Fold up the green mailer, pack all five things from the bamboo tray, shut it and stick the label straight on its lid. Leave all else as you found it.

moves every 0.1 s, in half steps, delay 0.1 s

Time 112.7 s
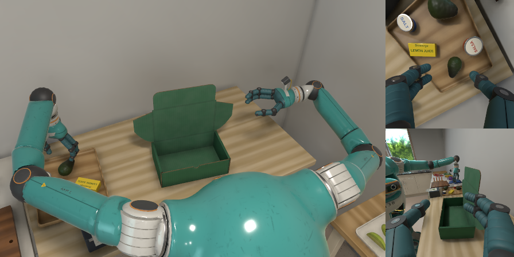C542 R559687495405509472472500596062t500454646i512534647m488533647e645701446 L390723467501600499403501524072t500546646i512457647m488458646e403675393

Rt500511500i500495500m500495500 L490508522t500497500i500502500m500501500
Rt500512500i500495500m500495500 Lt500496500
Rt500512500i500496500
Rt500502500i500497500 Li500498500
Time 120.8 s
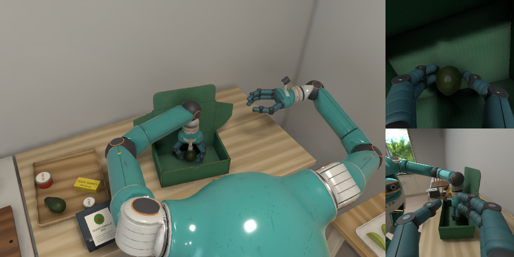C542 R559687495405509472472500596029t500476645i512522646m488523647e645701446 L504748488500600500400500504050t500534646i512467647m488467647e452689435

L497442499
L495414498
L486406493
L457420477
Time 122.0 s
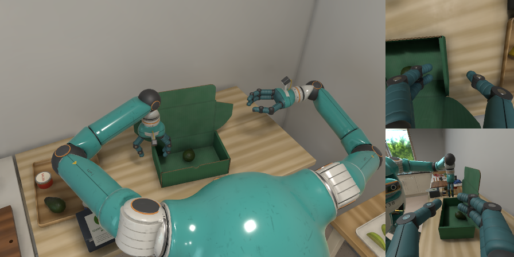C542 R559687495404509472472500596029t500476645i512522646m488523647e645701446 L468725469500600501402500480066t500542646i512459647m488459647e418679415

L399500448499466498500
L399500448500464500500
L399500448498464501500
L399500448498464501500
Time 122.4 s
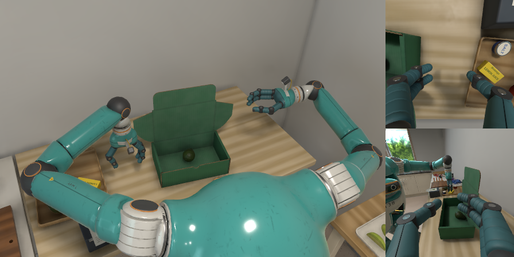C542 R559687495405509472472500596029t500476645i512522646m488523647e645701446 L444725457500600500412500452066t500542646i512459647m488459647e403676392

L400500450500466500500e468464411
L401500447500466500500
L399498448500464500500
L399502448498464501500
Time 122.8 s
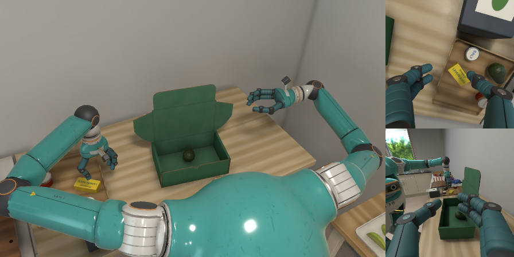C542 R559687495404509472472500596029t500476645i512522646m488523647e645701446 L425724447500600500425501434066t500542646i512459647m488459647e398670378

L399500448498464501500
L402500449500466500500
L407498451500468500500
L422498460500474500500
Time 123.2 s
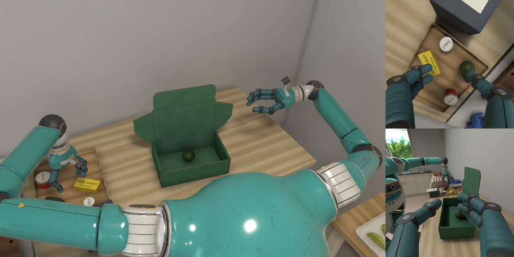C542 R559687495405509472472500596029t500476645i512522646m488523647e645701446 L403725436501600500445500416066t500542646i512459647m488459647e396662362

L442500471500480500500
L467500484499488503500
L489500494
hold
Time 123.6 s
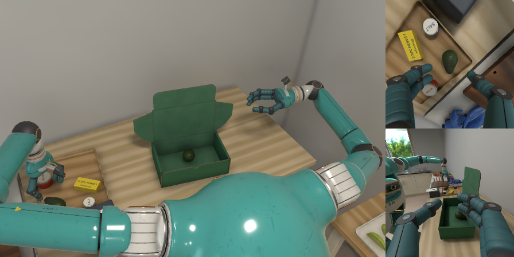C542 R559687495405509472472500596029t500476645i512522646m488523647e645701446 L391724429500600500459500409066t500542646i512459647m488459647e397657356

L503500501500500500500
L503504501
L504520498500498500500t500496500i500503500m500503500
L506542498t500498500i500502500m500502500
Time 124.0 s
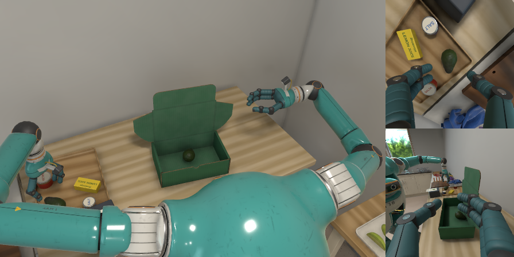C542 R559687495405509472472500596029t500476645i512522646m488523647e645701446 L391725429500600500459500409066t500542646i512459647m488459647e397657356

L506560498500496500500t500497500i500503500m500503500
L506570498502494499500t500501500i500501500m500501500
L504572498t500501500
L502564499500498500500e498522510
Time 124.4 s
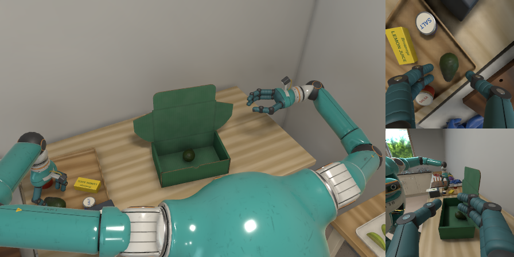C542 R559687495405509472472500596029t500476645i512522646m488523647e645701446 L392736429500600500462500407061t500539646i512461647m488461647e396661356

L500548500
L501532502
L502518499
hold
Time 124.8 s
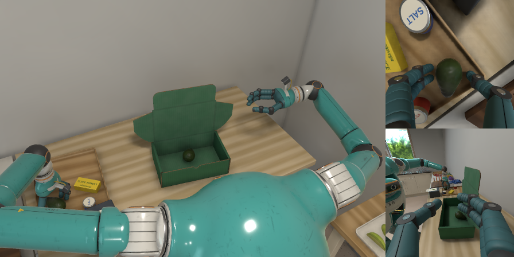C542 R559687495405509472472500596029t500476645i512522646m488523647e645701446 L392747429500600500463500407062t500540646i512461647m488461647e396665358

hold
Lt500496500i500504500m500504500
Lt500495500i500505500m500505500
Lt500495500i500505500m500505500
Lt500495500i500505500m500505500
